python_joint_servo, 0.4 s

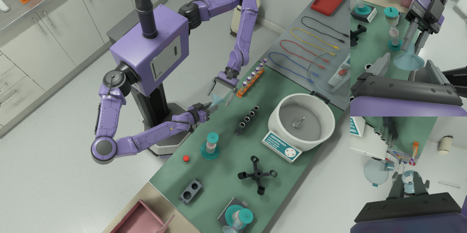R joints 93 59 66 131 112 8 113, 403 5 208, 19 90 -38, -91 2 -41, 27. L joints 107 63 66 130 105 40 -45, 399 51 218, 7 -74 -67, -100 -9 0, 94. Torso joints 828. Base. Camera 645 -454 1202, -32 28 -91, 76 65 -7
right.servo_j([1.625, 1.027, 1.160, 2.280, 1.963, 0.144, 1.971])
right.gripper.move(0.027)
left.servo_j([1.861, 1.095, 1.149, 2.270, 1.839, 0.692, -0.792])
left.gripper.move(0.094)
torso.move(0.828)
base.move(0.000, 0.000, 0.000)

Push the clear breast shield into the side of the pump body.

right.gripper.move(0.023)
left.gripper.move(0.073)
